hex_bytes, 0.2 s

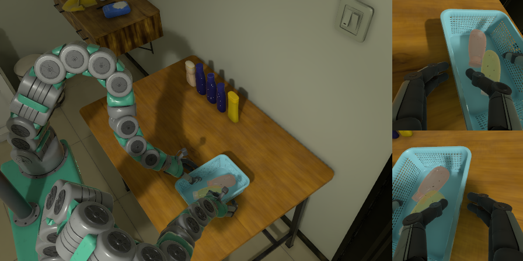R 24 1152 658, 37 72 59, 76 14 -64, 36, tips 0 -27 145, 12 26 146, -12 26 146. L -83 1151 777, 68 72 11, 30 -14 -94, 31, tips 0 24 144, 12 -24 146, -12 -25 146. Camera 1194, -5 75 66, 100 7 0

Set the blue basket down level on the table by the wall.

7E77FF8187F480A807B608008008008008008008008008007F08088197F98137EBB6E800800800800800800800800800
